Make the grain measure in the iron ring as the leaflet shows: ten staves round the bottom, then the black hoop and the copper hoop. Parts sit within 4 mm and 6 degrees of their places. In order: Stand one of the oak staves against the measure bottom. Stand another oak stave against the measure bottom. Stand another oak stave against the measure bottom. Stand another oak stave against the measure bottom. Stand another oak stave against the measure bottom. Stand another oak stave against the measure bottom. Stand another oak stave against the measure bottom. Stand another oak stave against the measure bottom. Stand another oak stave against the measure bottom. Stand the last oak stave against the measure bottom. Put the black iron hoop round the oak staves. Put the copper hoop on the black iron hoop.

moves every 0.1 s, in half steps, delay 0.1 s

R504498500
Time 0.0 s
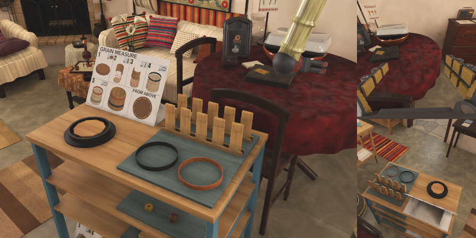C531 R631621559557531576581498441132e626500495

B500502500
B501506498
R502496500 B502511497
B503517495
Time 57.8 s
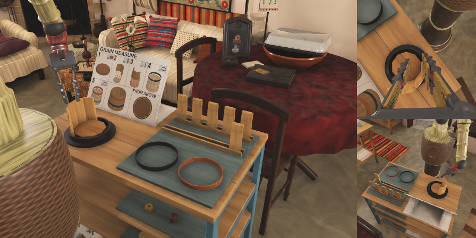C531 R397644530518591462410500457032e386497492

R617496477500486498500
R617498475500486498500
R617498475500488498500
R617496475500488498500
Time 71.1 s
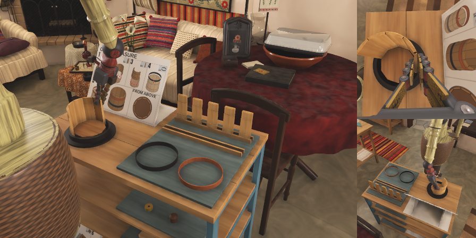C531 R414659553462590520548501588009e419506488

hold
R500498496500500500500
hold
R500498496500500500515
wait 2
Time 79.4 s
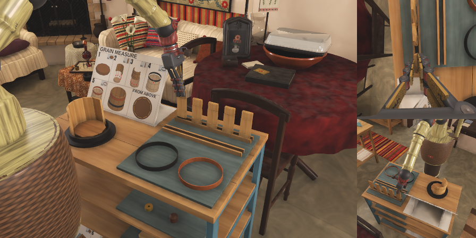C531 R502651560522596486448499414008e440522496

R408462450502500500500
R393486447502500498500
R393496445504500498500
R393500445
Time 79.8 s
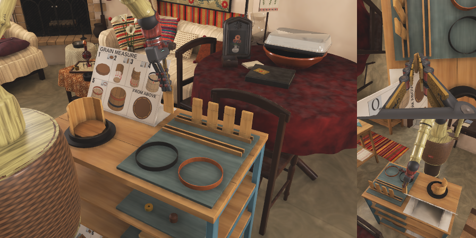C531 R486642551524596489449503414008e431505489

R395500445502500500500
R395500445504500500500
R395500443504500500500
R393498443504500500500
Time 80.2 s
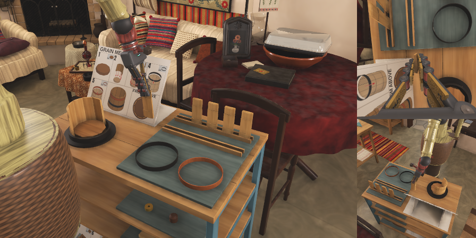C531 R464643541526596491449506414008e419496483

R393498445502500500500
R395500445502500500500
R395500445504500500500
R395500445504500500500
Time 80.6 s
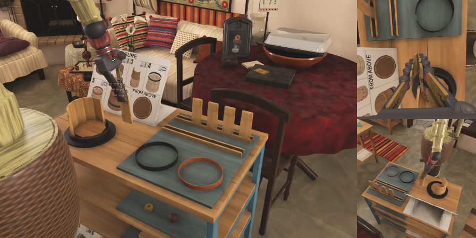C531 R443643530527596494449509414008e407489477

R393498445504500500500
R393500447502500500500
R392502451502500500500
R388508461504498500500
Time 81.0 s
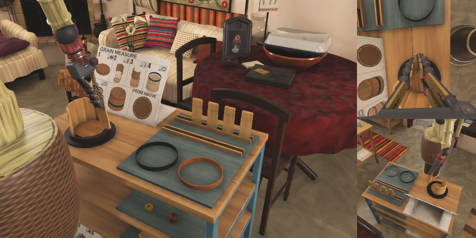C531 R422644519529596497450513414008e395485470

R389514471504500500500
R399520489504500500500
R416522504502500500500
R443520515502500500500
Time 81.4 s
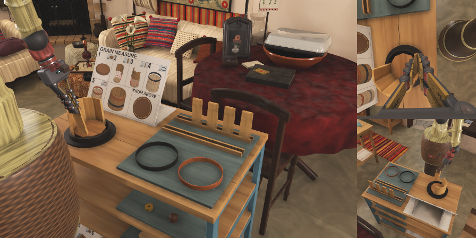C531 R400646513531595500450516415008e383486467

R467514516
R486506509502500502500
hold
hold
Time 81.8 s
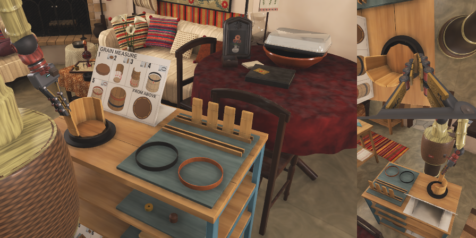C531 R392650516532595501451517415008e378490470

hold
hold
hold
hold
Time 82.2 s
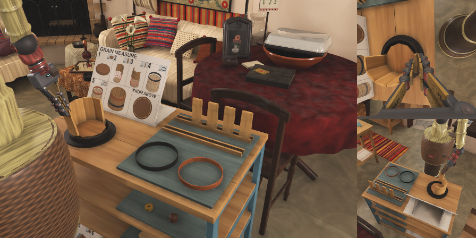C531 R392650516531595501451517415008e378490470

R502498500
hold
hold
R502496498
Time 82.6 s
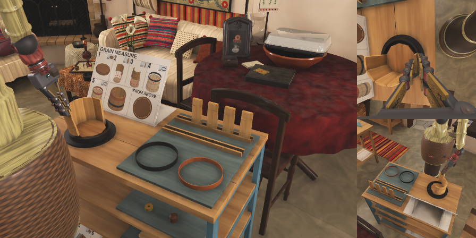C531 R392650517531595501451517415008e378490470

hold
hold
R504498504500498500500
R506502510
R508506510
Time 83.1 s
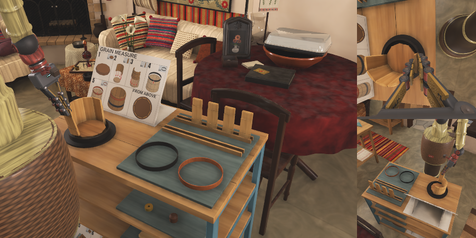C531 R392650518531595501451517414008e378490471

R506510508
R502510502
R500508498
R500504494498500502500
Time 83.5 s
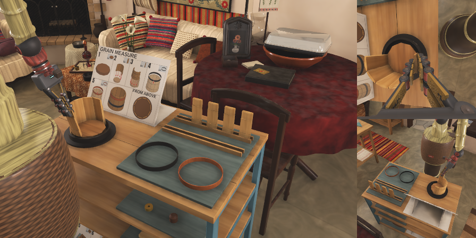C531 R393653519531595501451517414008e378492473

R500500496496500502500
R506498506488500507500
R513498515482500511500
R515504519481500513500
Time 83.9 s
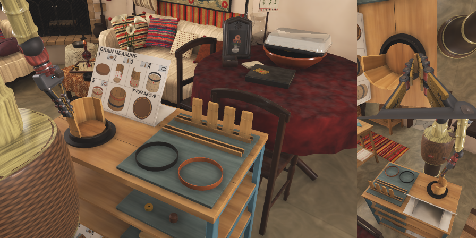C531 R394653520528596496451511414009e379493476

R513510515484500509500
R506514508492500504500
R502516502
R500514496502498500500
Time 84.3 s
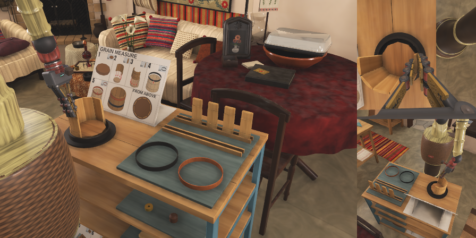C531 R396656523523596486450499413008e383495484

R502510496
R502504498
hold
hold
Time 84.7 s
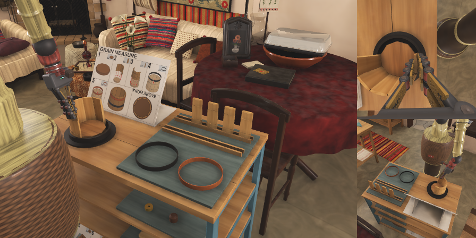C531 R395658523523596487451500413008e383497485

hold
hold
R502500496500500500515
hold
hold
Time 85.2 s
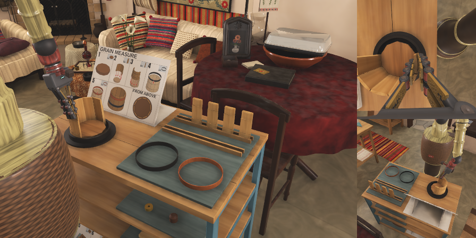C531 R396658523523596486451499413008e383497486

hold
hold
hold
hold
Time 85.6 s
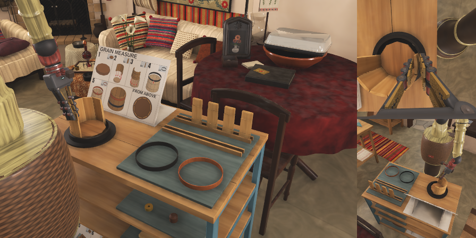C531 R396659523523596486451499413020e383497486

hold
R500486496
R500468498
R506444500500500500508
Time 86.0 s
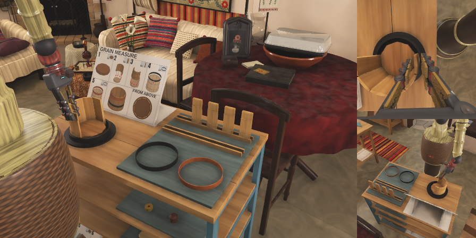C531 R396657523523596486451499413024e383497485

R520426501
R546428506500500498500
R577446515498502496500
R601470519
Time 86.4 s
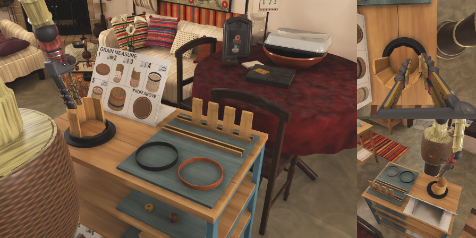C531 R401645524523596487451500413024e385488479

R613486525496502496500
R615496523498500494500
R613498521498500494500
R611496521498500494500
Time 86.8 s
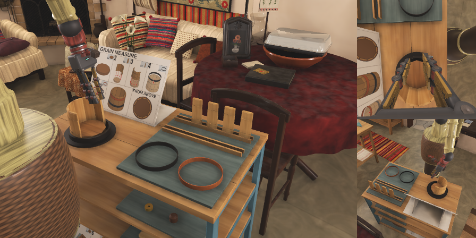C531 R423642530525596484450499413032e396489481

R611496521498500494500
R613498523500500494500
R613498523500500494500
R615498523500500494500
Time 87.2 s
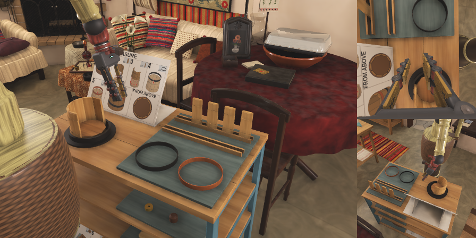C531 R445642535527595483450498414032e407493484

R613498523498500494500
R613498521498500494500
R613498523498500494500
R613498521500500494500
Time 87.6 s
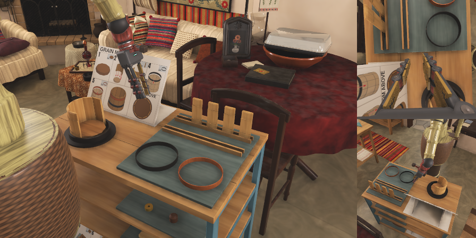C531 R468642540529594481449498414032e418498487

R613498523500500494500
R613496521500500494500
R611498523498498494500
R611498523498498494500
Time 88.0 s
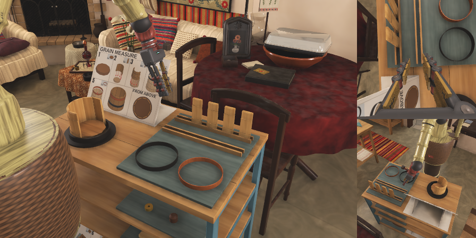C531 R490642545532593480449498414032e429505489

R611500523498500494500
R607504521500500494500
R593512516500500494500
R569518511500500494500
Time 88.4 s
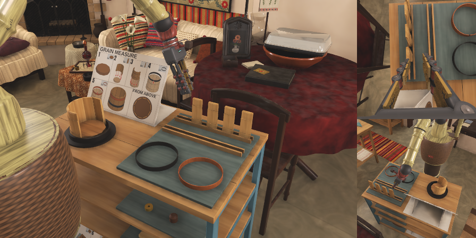C531 R511643550534591478449498414032e440516492

R538520506500500494500
R516516501
hold
hold
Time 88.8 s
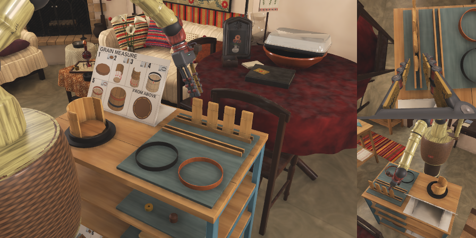C531 R519647551536590477449498414032e444524494

hold
hold
hold
hold
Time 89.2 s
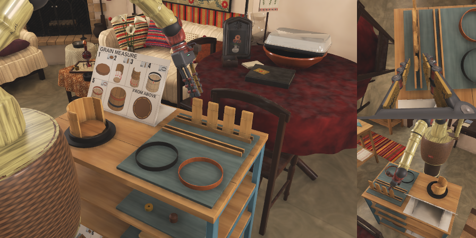C531 R519647551536590477449499414032e444524494

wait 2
R498510496
R498526496
R498542496
R498546498500498498488
